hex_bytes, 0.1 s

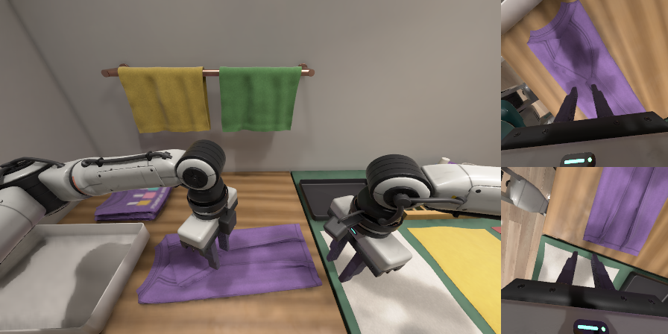R 204 411 187, 1 100 2, -24 -2 97, 34. L -74 403 211, -1 100 -1, 38 1 93, 35. Base. Head 10 35. Camera 1257, 0 57 82, 100 0 0

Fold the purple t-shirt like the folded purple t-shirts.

81A80C8077FC802740BC77F18568027F77E8848B9C800800800800800
